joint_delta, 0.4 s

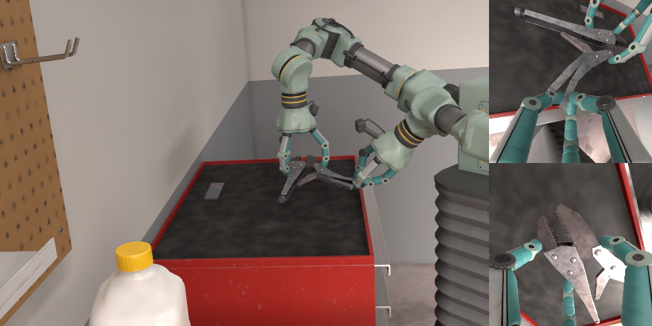R joints -17 119 22 117 -95 99 108, 360 -406 1047, -4 -3 -100, 24 97 -4, 89, tips 0 -56 148, 53 25 146, -40 18 147. L joints 97 1 -84 120 -136 72 5, 339 -229 1044, 19 -69 -70, -32 -72 62, 2, tips 0 6 144, 9 -12 146, -6 -2 144. Torso joints 324. Camera 1328 678 1499, -57 -77 -29, -79 61 -8

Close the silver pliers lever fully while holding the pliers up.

R503500500507501498483486t502511500i454480488m528509494 L485515505455575439395518t500481488i474524476m525513479
